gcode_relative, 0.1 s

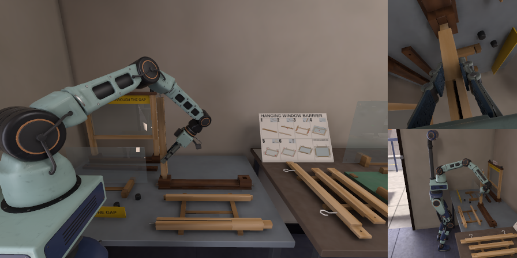R 510 -198 161, -1 68 -74, -100 -1 1, 29. Base. Camera -335 -364 582, 95 2 -30, 2 -100 -1

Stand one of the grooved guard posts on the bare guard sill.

G91 G1 X0.1 Y0.0 Z-2.8 A0.0 B0.0 C0.0 S0.4
